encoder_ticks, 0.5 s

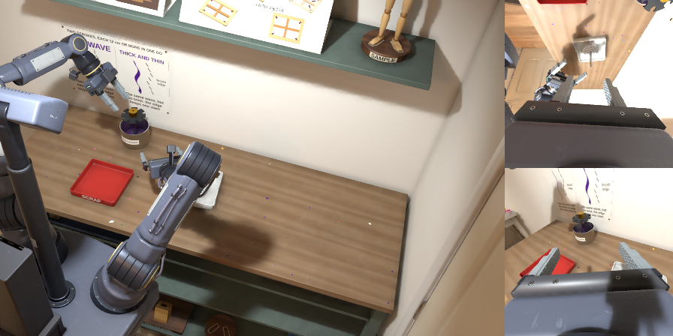R joints -1 32 7 126 141 39 -3, 507 -16 207, 68 67 -30, 69 -72 -3, 110. L joints 19 28 31 71 3 76 -81, 539 152 339, 9 -61 -79, 100 6 6, 55. Torso joints 513. Base. Camera -615 -737 1520, 66 23 -72, 41 -91 8
2037,2416,2133,3484,3653,2497,2016,110,2262,2370,2401,2858,2077,2916,1125,55,513,0,0,2048

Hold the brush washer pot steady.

1943,2632,2115,3274,3720,2444,1970,110,2118,2508,2422,2710,1777,3023,681,55,513,0,0,2048
